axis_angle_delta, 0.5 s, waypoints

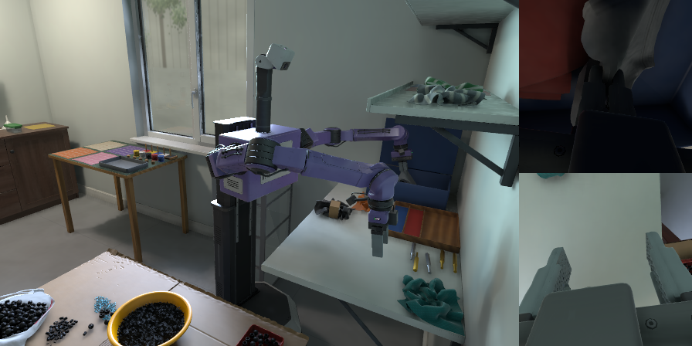R 621 -112 143, 14 3 -99, 20 -98 0, 75. L 420 720 117, 27 6 -96, 95 16 27, 7. Base. Camera 887 -968 651, -62 71 -33, 75 67 2

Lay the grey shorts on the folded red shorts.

right position: 0.0 0.0 0.0
left position: -6.1 -1.3 -2.6; rotation: -0.19 0.98 0.00 7.6; gripper: 0.5
base: 0.0 0.0 0.0
